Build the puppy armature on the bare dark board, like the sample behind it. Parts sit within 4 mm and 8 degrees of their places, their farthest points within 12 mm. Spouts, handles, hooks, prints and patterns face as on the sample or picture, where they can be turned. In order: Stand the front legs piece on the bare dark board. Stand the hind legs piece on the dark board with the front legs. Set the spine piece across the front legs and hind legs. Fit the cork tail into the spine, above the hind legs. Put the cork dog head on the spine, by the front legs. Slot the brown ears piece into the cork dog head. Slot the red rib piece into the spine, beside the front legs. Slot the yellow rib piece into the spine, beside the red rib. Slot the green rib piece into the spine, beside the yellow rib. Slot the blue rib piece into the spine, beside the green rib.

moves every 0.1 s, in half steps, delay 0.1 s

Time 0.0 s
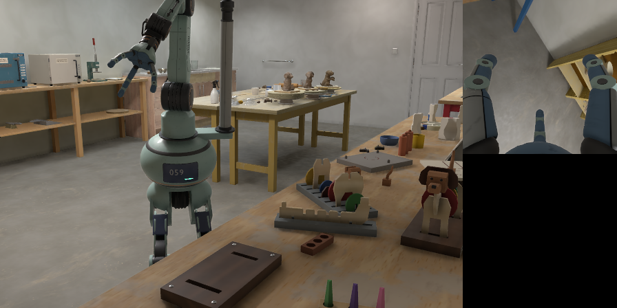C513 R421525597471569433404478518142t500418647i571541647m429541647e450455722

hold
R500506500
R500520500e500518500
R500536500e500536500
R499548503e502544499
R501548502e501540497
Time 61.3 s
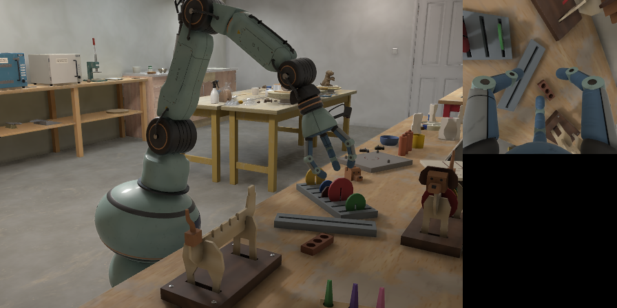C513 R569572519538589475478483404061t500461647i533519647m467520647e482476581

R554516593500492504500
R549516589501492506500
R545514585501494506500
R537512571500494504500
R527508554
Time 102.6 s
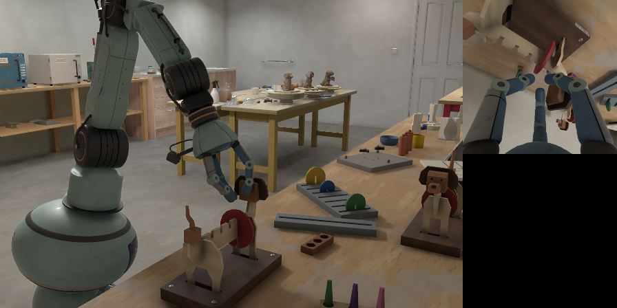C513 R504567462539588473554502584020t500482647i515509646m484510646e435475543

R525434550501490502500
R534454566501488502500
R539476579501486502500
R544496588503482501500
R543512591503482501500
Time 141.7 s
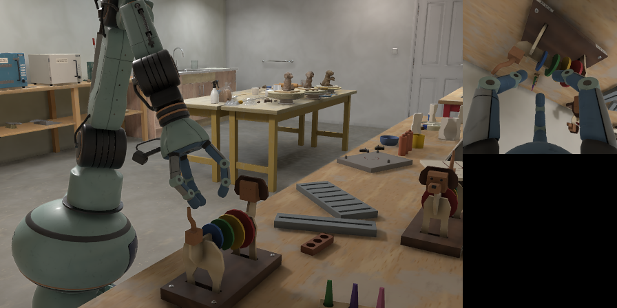C513 R488563446537588471555505583048t500468647i528516647m472516646e433475542

R483460522
R487472514499500503500
R492484509
R496492505
R500498500500500500500
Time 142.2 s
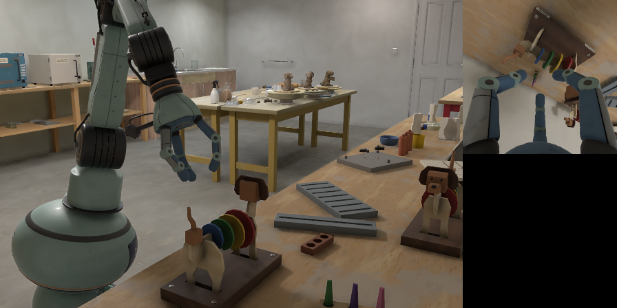C513 R485555451535588469556507583049t500467647i528516647m472517646e430474548

hold
hold
hold
hold
hold
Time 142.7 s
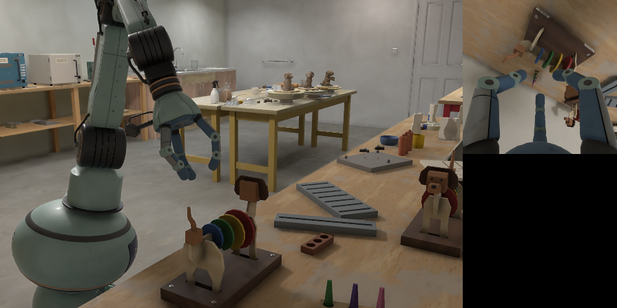C513 R485554451535588469556507583049t500467647i528516647m472517646e430474548

hold
hold
hold
hold
hold
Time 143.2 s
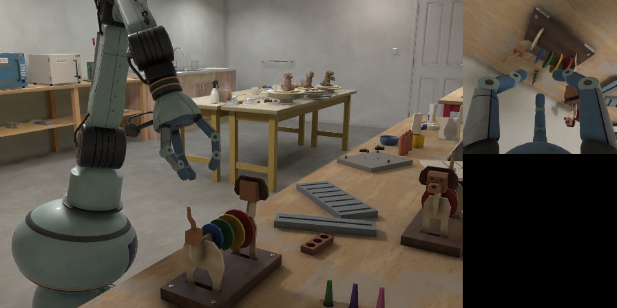C513 R485554451535588469556507583049t500467647i528516647m472517646e430474548

done
